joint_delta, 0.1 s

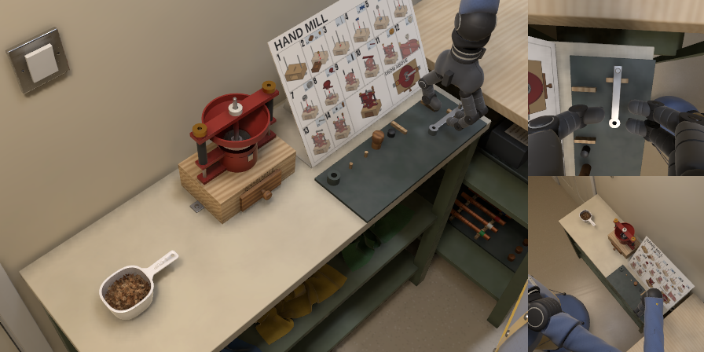R joints 114 89 -136 123 -72 -12 -42, 456 -581 46, 1 -1 -100, -96 26 -1, 31, tips 0 -28 159, 15 26 160, -15 26 160. Torso joints 709. Base. Camera 243 515 1095, 34 -53 -78, -84 -55 0

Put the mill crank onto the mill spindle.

R487492494492520496496501t500500500i500500500m500500500 B500500500
